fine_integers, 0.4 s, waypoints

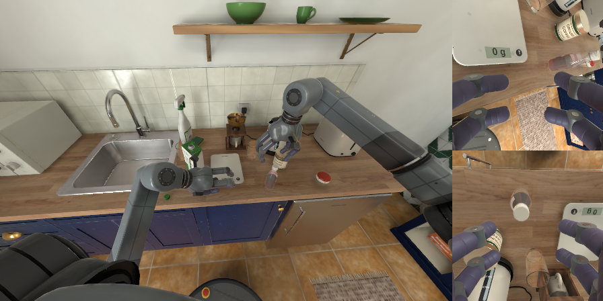R 620 -31 176, 7 10 -99, -40 91 6, 80, tips 22 -50 176, 22 50 176, -22 49 176, -22 -49 176. L 475 138 106, 56 -51 -65, 8 -75 66, 54, tips 22 42 171, 22 -31 156, -22 -32 156, -22 31 157. Camera 130 25 610, 71 22 -67, 29 -96 0
62030,-3065,17640,-6263,29851,1269,8008,2213,-4951,17555,2211,4977,17585,-2211,4896,17603,-2211,-4935,17584,47470,13848,10561,23543,3687,6852,5439,2214,4235,17106,2211,-3124,15648,-2211,-3160,15610,-2211,3107,15653

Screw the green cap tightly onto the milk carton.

61722,746,17830,-15532,23345,2051,7994,2221,-4991,17553,2211,4949,17588,-2211,4862,17580,-2211,-4884,17578,42987,22147,8966,23388,11555,2721,3940,2214,3369,16301,2211,-2727,15491,-2211,-2829,15497,-2211,2759,15488
